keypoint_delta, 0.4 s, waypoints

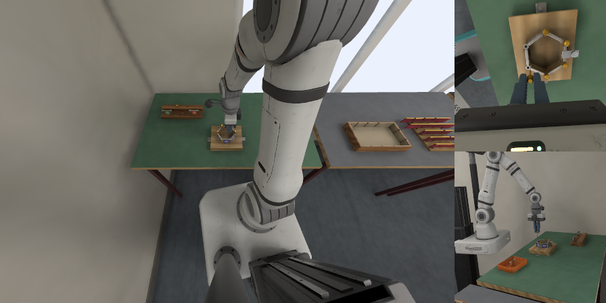R 12 563 448, 0 100 0, 0 0 100, 11. Base. Camera 706, 0 87 50, 100 0 0

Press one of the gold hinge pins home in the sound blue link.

R506516494502499510502499489 B500500500
